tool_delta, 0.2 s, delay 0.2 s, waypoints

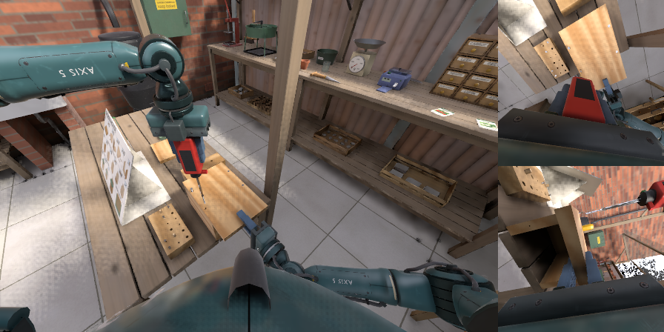R -24 504 292, -63 0 77, 0 -100 0, 18. L -140 286 328, 1 100 -1, 100 -1 0, 42. Base. Head 0 44. Camera 633, 0 70 72, 100 0 0

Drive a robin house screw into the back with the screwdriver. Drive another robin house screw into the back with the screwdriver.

R500500500500500500482 L496499505500500501490 B500500500
